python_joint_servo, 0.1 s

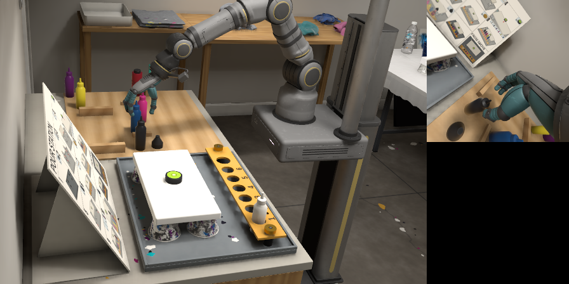R joints -15 28 -5 89 1 26 2, 599 112 131, 0 0 -100, 99 14 0, 46, tips 13 10 105, 18 68 105, 3 68 106. Torso joints 554. Base. Camera 806 1465 741, -27 -85 -45, -96 26 10
arm.servo_j([-0.255, 0.490, -0.083, 1.556, 0.013, 0.455, 0.044])
arm.gripper.move(0.046)
arm.move_thumb(0.013, 0.010, 0.105)
arm.move_index(0.018, 0.068, 0.105)
arm.move_middle(0.003, 0.068, 0.106)
torso.move(0.554)
base.move(0.000, 0.000, 0.000)

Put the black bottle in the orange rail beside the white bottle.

arm.servo_j([-0.253, 0.513, -0.082, 1.568, 0.015, 0.420, 0.044])
arm.move_index(0.018, 0.069, 0.105)
